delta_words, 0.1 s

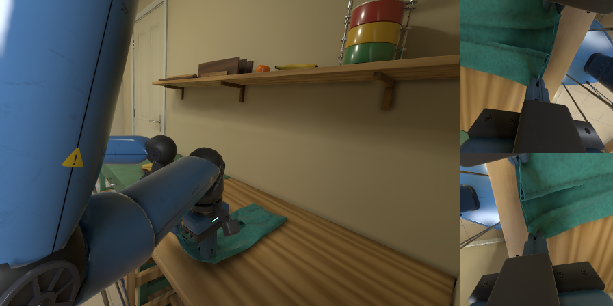R -24 335 447, 7 98 18, 66 -18 73, 4. L -123 335 536, 17 98 8, -66 18 -73, 3. Base. Camera 397, 2 21 98, 100 -8 0

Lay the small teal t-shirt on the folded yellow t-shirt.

R right 1 up 16 away 1 tipaway 1 tipright 1 close 2 L right 1 up 17 away 1 tipaway 1 tipright 1 close 2 B500500500
